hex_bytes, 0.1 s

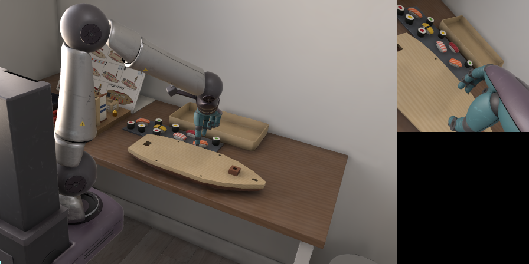R 61 567 1076, -2 100 0, 16 0 99, 53, tips 15 13 125, 24 79 126, 6 81 125, -10 40 67, -22 39 60. Base. Camera 721, 5 46 89, 100 -10 0

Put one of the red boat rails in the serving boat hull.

8E98B6805812818729A6080081E8008007D88008007D4800800800800800800800800800800
